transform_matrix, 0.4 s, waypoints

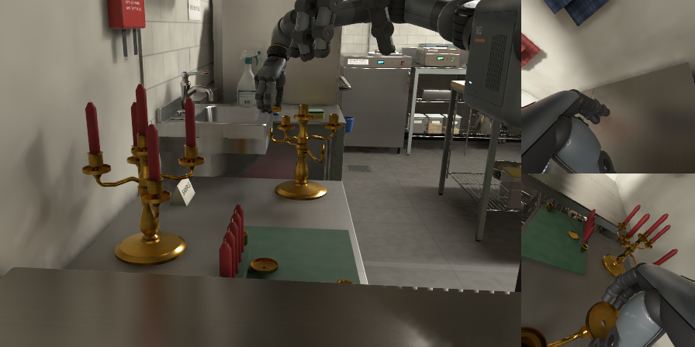R 584 -295 1066, 0 -1 -100, 43 90 -1, 49, tips 17 13 123, 26 78 125, 6 79 124, -14 43 57. L 461 489 1262, 0 0 -100, -82 -58 0, 96, tips 17 13 122, 29 -106 123, 6 -107 125, -18 -107 121. Base. Camera 510 1035 1280, 8 -95 -30, -100 -8 1
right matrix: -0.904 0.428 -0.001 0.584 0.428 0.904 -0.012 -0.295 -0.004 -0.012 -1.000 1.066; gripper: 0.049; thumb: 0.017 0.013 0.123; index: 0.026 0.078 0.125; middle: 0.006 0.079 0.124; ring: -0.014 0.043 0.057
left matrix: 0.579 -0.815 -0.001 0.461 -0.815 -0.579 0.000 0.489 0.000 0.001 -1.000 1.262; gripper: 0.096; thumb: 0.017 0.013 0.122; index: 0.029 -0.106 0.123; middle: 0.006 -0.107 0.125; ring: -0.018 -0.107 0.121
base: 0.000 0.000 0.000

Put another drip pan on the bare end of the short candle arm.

right matrix: -0.904 0.427 -0.018 0.585 0.427 0.904 -0.019 -0.293 0.008 -0.025 -1.000 1.031; gripper: 0.035; thumb: 0.017 0.024 0.122; index: 0.026 0.072 0.124; middle: 0.006 0.074 0.123; ring: -0.013 0.043 0.057
left matrix: 0.579 -0.815 -0.001 0.461 -0.815 -0.579 0.000 0.490 -0.001 0.001 -1.000 1.261
